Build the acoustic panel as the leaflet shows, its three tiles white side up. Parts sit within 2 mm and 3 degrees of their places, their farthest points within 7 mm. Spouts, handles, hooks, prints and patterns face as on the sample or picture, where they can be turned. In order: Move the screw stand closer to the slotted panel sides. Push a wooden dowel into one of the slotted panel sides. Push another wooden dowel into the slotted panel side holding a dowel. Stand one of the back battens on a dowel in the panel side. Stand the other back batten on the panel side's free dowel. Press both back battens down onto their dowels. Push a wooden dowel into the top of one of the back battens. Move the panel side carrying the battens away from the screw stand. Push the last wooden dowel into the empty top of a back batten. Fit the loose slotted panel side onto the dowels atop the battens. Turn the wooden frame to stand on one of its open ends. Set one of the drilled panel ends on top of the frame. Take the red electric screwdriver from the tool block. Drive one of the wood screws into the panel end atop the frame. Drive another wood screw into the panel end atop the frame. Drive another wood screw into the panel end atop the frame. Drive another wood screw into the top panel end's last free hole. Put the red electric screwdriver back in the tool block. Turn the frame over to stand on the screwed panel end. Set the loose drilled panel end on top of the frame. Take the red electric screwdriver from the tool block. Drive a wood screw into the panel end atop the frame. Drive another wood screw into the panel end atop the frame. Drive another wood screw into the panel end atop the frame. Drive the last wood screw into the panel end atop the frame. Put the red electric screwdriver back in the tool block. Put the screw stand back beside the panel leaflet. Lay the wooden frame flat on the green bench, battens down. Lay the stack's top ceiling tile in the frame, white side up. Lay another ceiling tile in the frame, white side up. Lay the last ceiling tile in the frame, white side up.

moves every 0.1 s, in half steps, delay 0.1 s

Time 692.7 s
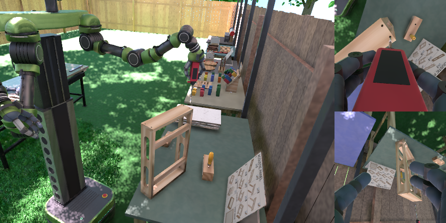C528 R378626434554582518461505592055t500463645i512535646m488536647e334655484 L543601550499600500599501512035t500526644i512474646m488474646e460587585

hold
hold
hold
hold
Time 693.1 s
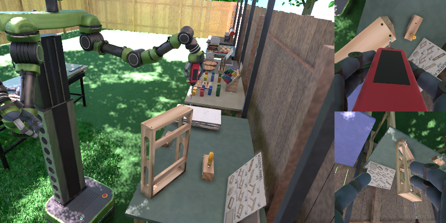C528 R378626434554582518461505592055t500463645i512535646m488536647e334655484 L543601550499600499599501512035t500526644i512474646m488474646e460587585

L496496505
L495500507
L494506508503500499500
L492512508
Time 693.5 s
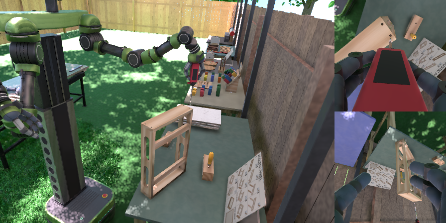C528 R378626434554582518461505592055t500463645i512535646m488536647e334655484 L543602550499600500599501512035t500526644i512474646m488474646e460588585

L492516508
L492514508t500461482i500537482
hold
hold
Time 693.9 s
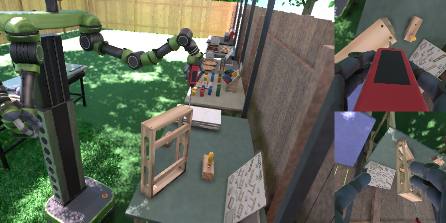C528 R378626434554582518461505592055t500463645i512535646m488536647e334655484 L542605550499600501599501512035t500526645i512474646m488474646e459591585

L496498505
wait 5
L497496507
hold
hold
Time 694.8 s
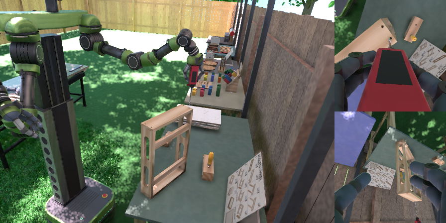C528 R378626434554582518461505592055t500463645i512535646m488536647e334655484 L542605550499600501599501512035t500526645i512474646m488474646e459592585

hold
hold
L497504501
L498514499
L498522499
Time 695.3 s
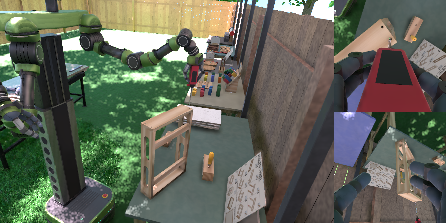C528 R378626434554582518461505592055t500463645i512535646m488536647e334655484 L542605551499600501599501512035t500526645i512475646m488475646e459592585

L499526502
L498530504
L498536506500500500500
L500532506
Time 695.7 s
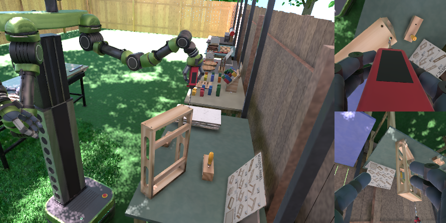C528 R378626434555582518461505592055t500463645i512535646m488536647e334655484 L542607550500600500599500512035t500527645i512475645m488475645e459593586

L502532505t500458475i500533486m500533486
hold
hold
hold
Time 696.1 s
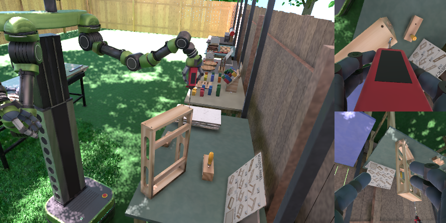C528 R378627434554582518462505592055t500463645i512535646m488536647e334655484 L542611550499600500599501512035t500525644i512473646m488473646e458595586

hold
hold
hold
L496496505
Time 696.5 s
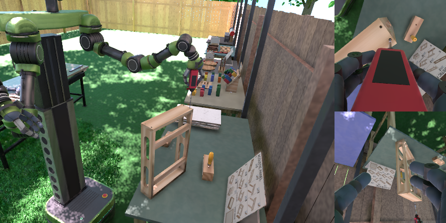C528 R378626434554582518461505592055t500463645i512535646m488536647e334655484 L542611550500600500599500512035t500525644i512473646m488473646e458596586

L500490504
L498490506
L495490507
L492496508
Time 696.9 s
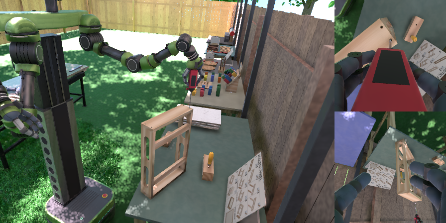C528 R379626434554582518461505592055t500463645i512535646m488536647e334655484 L542610550499600501599501512035t500525644i512473646m488473646e458596586

L492502508
L495504507
hold
hold
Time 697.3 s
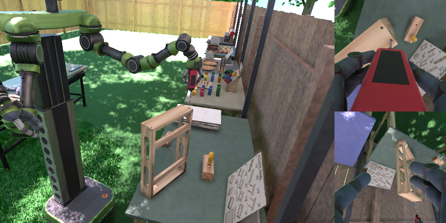C528 R378626434554582518461505592055t500463645i512535646m488536647e334655484 L542611551500600500599500512035t500525644i512473646m488474646e458597586

Lt500460477i500535485m500535485
L498500504
hold
hold
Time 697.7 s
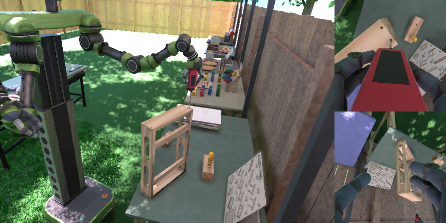C528 R378626434554582518461505592055t500463645i512535646m488536647e334655484 L542611551500600500599500512035t500525644i512474646m488474646e458597586

L498494504
L498490504
L497490501
L496490498
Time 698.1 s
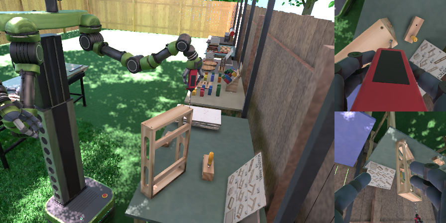C528 R378626434554582518461505592055t500463645i512535646m488536647e334655484 L542611551499600500599500512035t500525644i512474646m488474646e458597586

L496496498
L496502500
L497504503
L497504503
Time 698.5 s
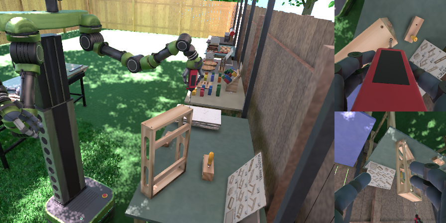C528 R378626434554582518461505592055t500463645i512535646m488536647e334655484 L542611550500600501599500512035t500525644i512474646m488474646e458596586

hold
hold
L498496504
L498490504
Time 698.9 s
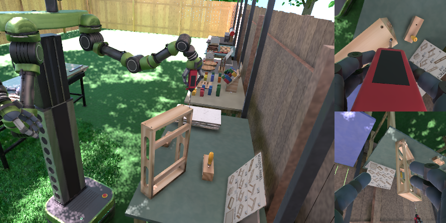C528 R378626434554582518461505592055t500463645i512535646m488536647e334655484 L542611550500600501599500512035t500525644i512474646m488474646e458596586

L503490503
L506490502
L505496504
L500504504
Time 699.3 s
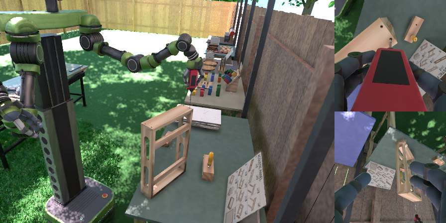C528 R378626434554582518461505592055t500463645i512535646m488536647e334655484 L543610550499600501599500512035t500525644i512474646m488474646e459595585

hold
hold
hold
L498500504
